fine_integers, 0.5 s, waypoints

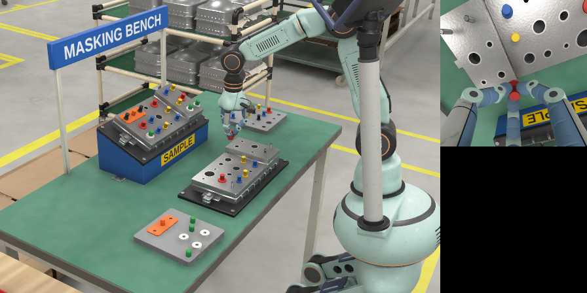R 403 107 134, 0 -1 -100, 79 61 -1, 9, tips 0 -11 146, 11 7 146, -12 6 146. Base. Camera -379 1573 949, 43 -77 -46, -86 -51 4
40326,10658,13412,13847,28179,-160,909,0,-1104,14580,1145,660,14614,-1181,630,14606,0,0,0

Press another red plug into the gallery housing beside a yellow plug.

38684,15009,9337,13567,28387,-14,0,0,-410,14239,170,102,14069,-82,128,14006,-11,22,-1
